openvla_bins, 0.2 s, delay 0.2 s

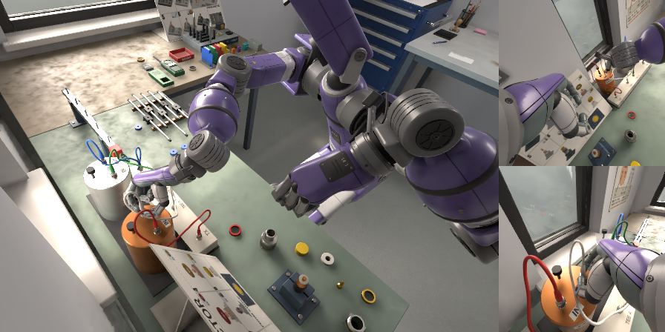R -245 110 641, -32 91 26, -90 -38 21, 3, tips 18 33 107, 19 57 108, 6 45 63, -10 43 56. L 86 62 489, -15 57 81, 94 -17 30, 13, tips 17 -27 106, 18 -66 108, 7 -43 74, -10 -40 66. Base. Camera 720, 11 -68 -73

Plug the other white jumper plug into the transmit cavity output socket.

127 128 128 129 128 128 29 128 126 129 128 130 128 128 127 130 127 129 130 128 128 128 128 128 128 33 128 128 128 128 128 128 128 128 128 128 128 128 128 128 128
